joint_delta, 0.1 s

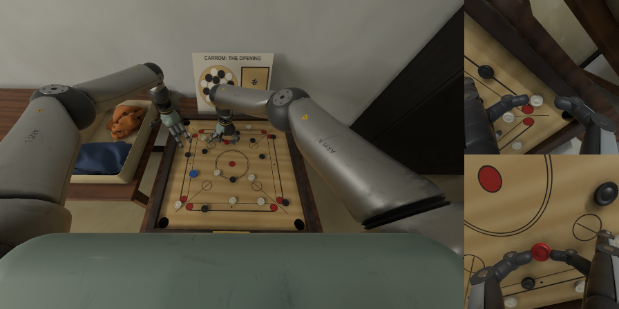R joints 85 -13 -125 39 -63 22 75, 626 32 22, 0 0 -100, 27 96 0, 24, tips 0 -23 129, 23 92 138, 0 19 129, -23 91 138. L joints 85 27 -103 52 -75 5 -24, 660 292 60, 0 1 -100, 77 63 1, 37, tips 0 28 129, 23 -103 129, 0 -26 131, -23 -103 129. Torso joints 714. Base. Head 0 57. Camera 127 3 677, 54 0 -84, 0 -100 0

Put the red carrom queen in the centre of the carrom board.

R534569559641485435543485t500505498i500497501m500494498r500497501 L510501473505513519507501t500500500i500500500m500500500r500500500 B500500500
